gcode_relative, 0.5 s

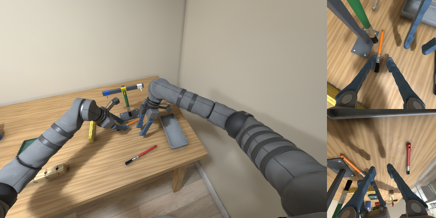R 533 51 857, -12 40 -91, -96 -29 0, 36. L 587 150 842, 34 -38 -86, -87 -46 -14, 32. Camera 101 -10 1429, 70 -9 -71, -12 -99 0

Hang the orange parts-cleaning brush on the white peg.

T2 G91 G1 X10.6 Y-6.3 Z-18.8 A0.1 B0.0 C0.5 S32.0
